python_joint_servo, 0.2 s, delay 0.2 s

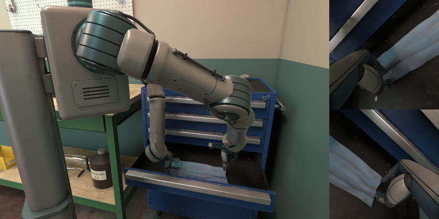R joints 67 18 62 55 -61 -12 -26, 587 -24 77, 0 5 -100, 67 74 4, 13, tips 15 25 122, 15 70 123, 6 36 87, -8 31 78, -18 33 71. L joints 71 3 26 88 17 89 -34, 381 151 17, 9 11 -99, -69 -71 -14, 2, tips 15 -33 122, 16 -63 122, 6 -37 87, -8 -32 79, -18 -32 70. Torso joints 832. Camera -15 -597 606, 43 85 -30, 89 -46 -2
right.servo_j([1.162, 0.312, 1.074, 0.963, -1.058, -0.214, -0.446])
right.gripper.move(0.013)
right.move_thumb(0.015, 0.025, 0.122)
right.move_index(0.015, 0.070, 0.123)
right.move_middle(0.006, 0.036, 0.087)
right.move_ring(-0.008, 0.031, 0.078)
right.move_little(-0.018, 0.033, 0.071)
left.servo_j([1.236, 0.052, 0.456, 1.538, 0.291, 1.550, -0.600])
left.gripper.move(0.002)
left.move_thumb(0.015, -0.033, 0.122)
left.move_index(0.016, -0.063, 0.122)
left.move_middle(0.006, -0.037, 0.087)
left.move_ring(-0.008, -0.032, 0.079)
left.move_little(-0.018, -0.032, 0.070)
torso.move(0.832)

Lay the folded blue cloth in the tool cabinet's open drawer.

right.servo_j([1.161, 0.311, 1.076, 0.961, -1.057, -0.216, -0.447])
right.gripper.move(0.014)
right.move_thumb(0.015, 0.024, 0.122)
right.move_index(0.015, 0.070, 0.122)
right.move_middle(0.006, 0.036, 0.086)
left.servo_j([1.234, 0.054, 0.456, 1.534, 0.291, 1.545, -0.599])
left.gripper.move(0.000)
left.move_thumb(0.017, -0.054, 0.114)
left.move_index(0.019, -0.040, 0.115)
left.move_middle(0.007, -0.035, 0.083)
left.move_ring(-0.008, -0.031, 0.075)
left.move_little(-0.017, -0.031, 0.066)
